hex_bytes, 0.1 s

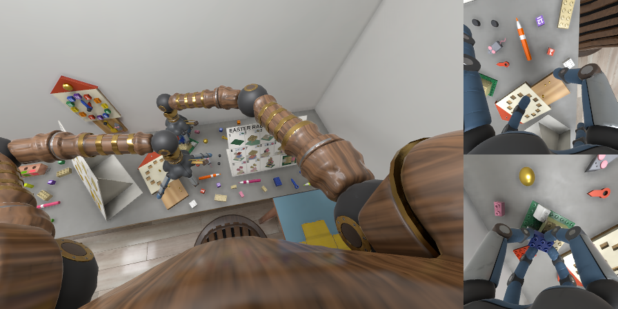R -297 785 554, 1 100 0, -72 1 -70, 43, tips 0 -31 178, 23 0 176, 1 32 179, -23 1 177. L -211 698 277, 0 100 0, 70 0 -71, 77, tips 0 48 179, 146 0 158, 0 -48 178, -146 0 157. Base. Camera 855, 0 87 49, 100 0 0

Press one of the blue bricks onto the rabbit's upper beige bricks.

80080281E800800800DAA8008008008008008008008008008008008008018057FE8008008009A2800800800800800800800800800800800800800800800
